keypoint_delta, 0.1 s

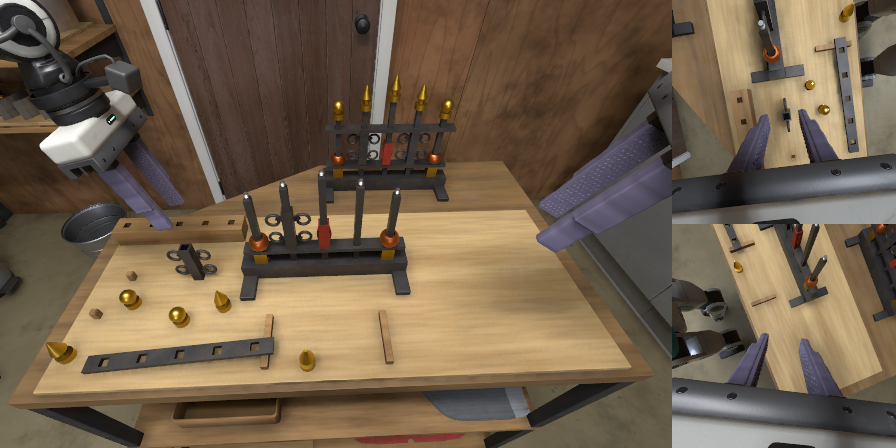R 238 238 236, -30 94 16, 46 0 89, 47. L -267 338 358, 22 98 1, 4 0 -100, 45. Base. Head -3 46. Camera 530, 0 72 70, 100 0 0

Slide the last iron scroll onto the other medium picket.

R500500500 L483538499505498500505498500 B500500500 E501500
